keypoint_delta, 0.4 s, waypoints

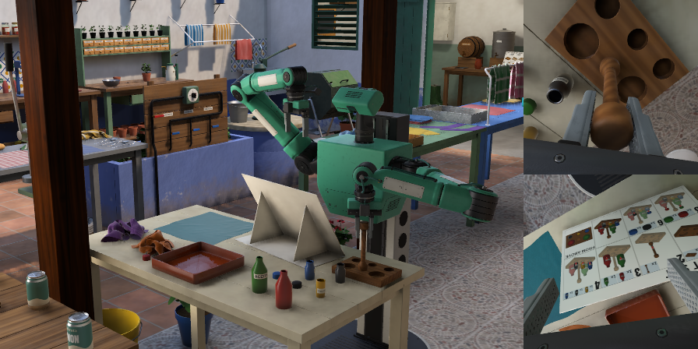R 129 446 2516, 3 100 3, 50 1 -87, 110. L 338 733 2151, 1 100 1, 99 -1 -12, 30. Base. Camera 887, 0 24 97, 100 1 0

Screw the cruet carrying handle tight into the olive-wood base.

R499500500500500500503500501 L500506502468500497532500503 B500500500
